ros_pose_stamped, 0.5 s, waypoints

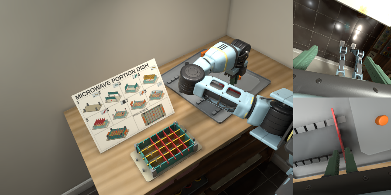R -141 -555 76, -1 0 -100, -100 4 1, 14. L 387 193 248, 0 0 -100, 0 -100 0, 110. Base. Camera 695 -97 905, -39 -60 -70, -76 64 -13
right_pose: {position: {x: -0.1409, y: -0.5548, z: 0.0759}, orientation: {x: 0.691, y: -0.723, z: -0.003, w: 0.006}}
right_gripper: {position: 0.0143}
left_pose: {position: {x: 0.3867, y: 0.1931, z: 0.2475}, orientation: {x: 1.000, y: 0.000, z: 0.000, w: 0.001}}
left_gripper: {position: 0.1100}
base: {forward: 0.0000, left: 0.0000, turn_left: 0.000}

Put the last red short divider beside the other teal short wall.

right_pose: {position: {x: -0.1421, y: -0.5542, z: 0.0351}, orientation: {x: 0.691, y: -0.723, z: -0.003, w: 0.001}}
left_pose: {position: {x: 0.3867, y: 0.1929, z: 0.2475}, orientation: {x: 1.000, y: 0.000, z: 0.000, w: 0.001}}
base: {forward: 0.0002, left: 0.0000, turn_left: 0.000}
